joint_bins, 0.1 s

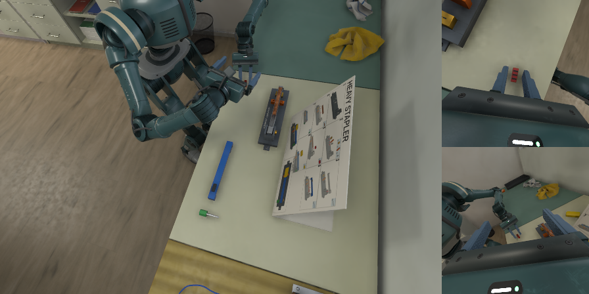R joints 47 31 -19 94 -62 85 -41, 460 -94 303, -14 97 -20, 98 11 -16, 110. L joints 45 54 -74 132 -134 59 20, 350 85 25, 29 -46 -84, -85 -53 0, 30. Torso joints 367. Base. Camera 802 -548 851, -36 32 -88, 80 60 -11

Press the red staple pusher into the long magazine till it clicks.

128 128 128 128 128 128 128 255 128 128 128 128 128 128 128 70 128 128 128 128
